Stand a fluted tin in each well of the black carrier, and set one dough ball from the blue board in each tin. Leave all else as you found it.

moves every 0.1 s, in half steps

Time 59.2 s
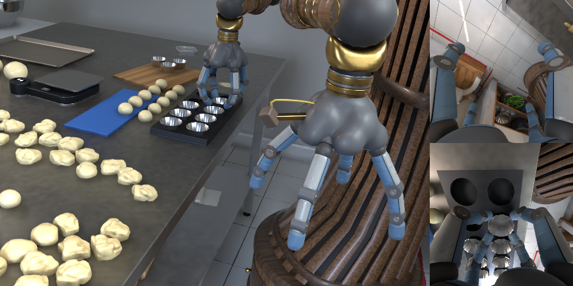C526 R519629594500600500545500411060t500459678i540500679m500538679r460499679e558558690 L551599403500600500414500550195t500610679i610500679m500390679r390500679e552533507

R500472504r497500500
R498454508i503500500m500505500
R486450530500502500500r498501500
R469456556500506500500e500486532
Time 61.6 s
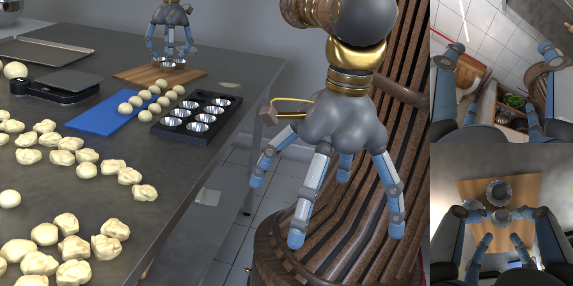C526 R471620677500600500516500401068t500456679i543500679m500544679r457500679e563538726 L551599403500600500414500550195t500610679i610500679m500390679r390500679e552533507

hold
hold
R502498498
hold
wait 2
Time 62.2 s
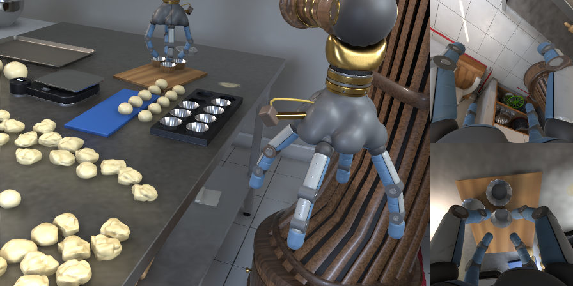C526 R471620676500600500516500401068t500456679i543500679m500544679r457500679e562538726 L551599403500600500414500550195t500610679i610500679m500390679r390500679e552533507

R502518500
R502534500
R502538500
R504532502
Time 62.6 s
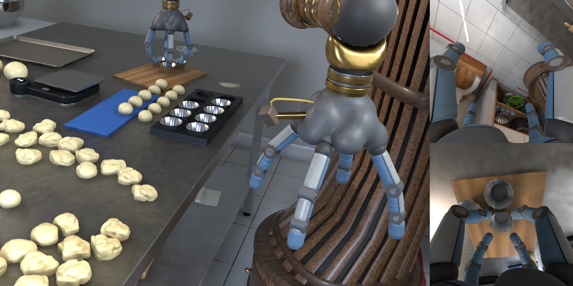C526 R471626677500600500516500401068t500456679i543500679m500544679r457500679e563540724 L551599403500600500414500550195t500610679i610500679m500390679r390500679e552533507

R504516500
R502502500
R502498500
hold
Rt500502500i497500500m500497500r503500500
Rt500504500i495500500m500495500r506500500
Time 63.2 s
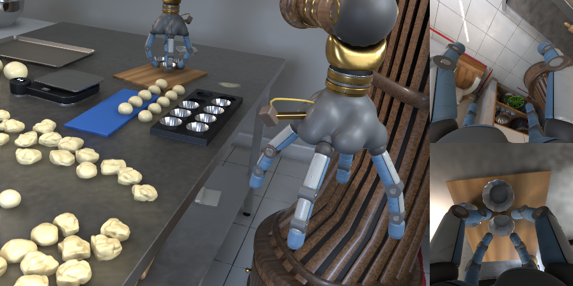C526 R471629677500600500516500401068t500456679i543500679m500543679r457500679e563540724 L551599403500600500414500550195t500610679i610500679m500390679r390500679e552533507

Rt500504500i495500500m500495500
Rt500504500i495500500m500495500r505500500
Rt500504500i496500500m500496500
Rt500501500i498500499m500498499r503500499
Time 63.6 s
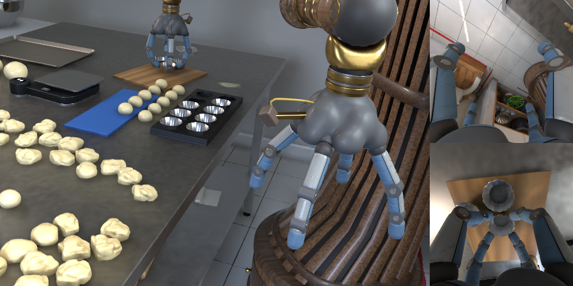C526 R471629677500600500516500401059t500461679i538500680m500539679r462500680e563540724 L551599403500600500414500550195t500610679i610500679m500390679r390500679e552533507

Rt500503498i493500497m500494497r507500497
Rt500504498i492500497m500492497r509500497
R502494500
R502476498
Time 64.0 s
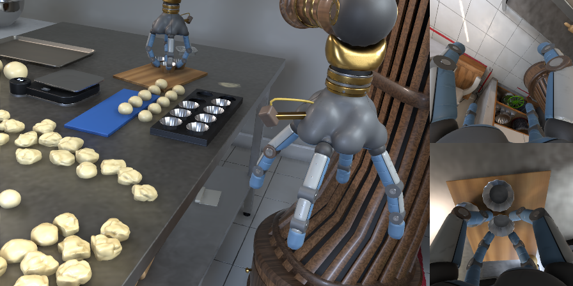C526 R471628677500600500516500401057t500461678i537500679m500538679r463499679e563540724 L551599403500600500414500550195t500610679i610500679m500390679r390500679e552533507

R504456494m500494498r507501497
R512448470500498500500
R523452444500494500500
R531466422500490500500
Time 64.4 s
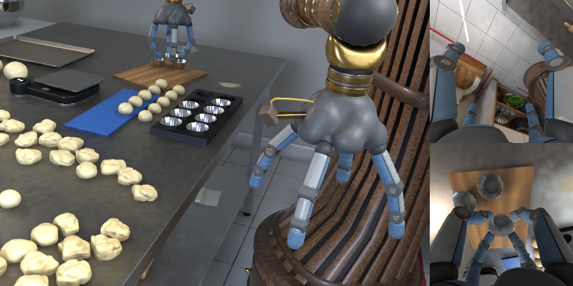C526 R474618668499600500519500402057t500461678i538500679m500538679r463500679e563539725 L551599403500600500414500550195t500610679i610500679m500390679r390500679e552533507

R535482408500488498500
R539492405500490498500
R539496405500490500500
R537498407498488500500
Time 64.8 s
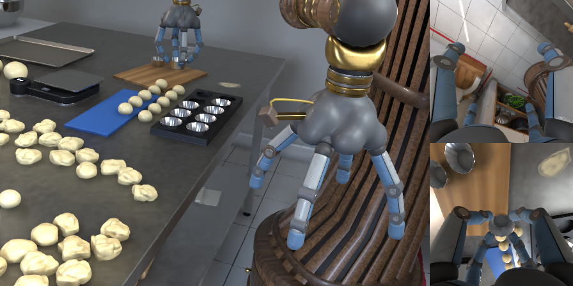C526 R482616647500600500527500404057t500461678i538500679m500538679r463500679e560543719 L551599403500600500414500550195t500610679i610500679m500390679r390500679e552533507

R539500405498488500500
R537500407500490500500
R537498405500490500500
R539498405498488500500
